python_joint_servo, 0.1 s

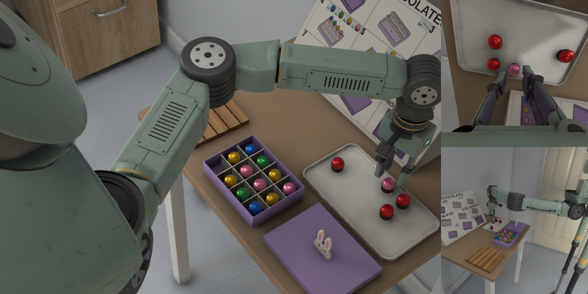R joints -38 95 92 81 84 89 127, 819 -28 58, 0 0 -100, -18 98 0, 31. Torso joints 617. Base. Camera 99 -472 1054, 36 53 -76, 82 -57 0
arm.servo_j([-0.659, 1.666, 1.608, 1.411, 1.469, 1.546, 2.213])
arm.gripper.move(0.031)
torso.move(0.617)
base.move(0.000, 0.000, 0.000)

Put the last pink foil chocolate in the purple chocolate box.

arm.servo_j([-0.658, 1.663, 1.611, 1.408, 1.472, 1.543, 2.215])
